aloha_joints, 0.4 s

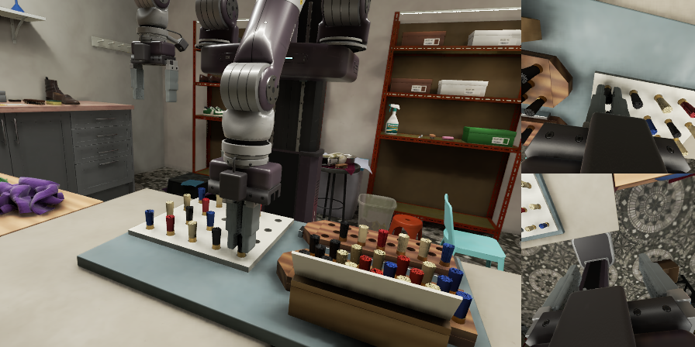R joints 3 23 22 131 0 5 -2, 317 -201 248, 0 0 -100, 0 -100 0, 94. L joints -2 73 28 47 0 32 3, 537 171 52, 0 0 -100, 1 -100 0, 13. Torso joints 901. Base. Camera 915 362 270, -88 -39 -25, -42 91 6
[-0.037, 1.273, 0.483, 0.827, 0.001, 0.552, 0.047, 0.14, 0.048, 0.402, 0.377, 2.278, -0.005, 0.084, -0.043, 1.00, 0.901, 0.000, 0.000, 0.000]

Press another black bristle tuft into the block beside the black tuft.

[-0.037, 1.191, 0.508, 0.885, 0.001, 0.550, 0.047, 0.00, 0.049, 0.402, 0.378, 2.279, -0.005, 0.083, -0.043, 1.00, 0.901, 0.000, 0.000, 0.000]
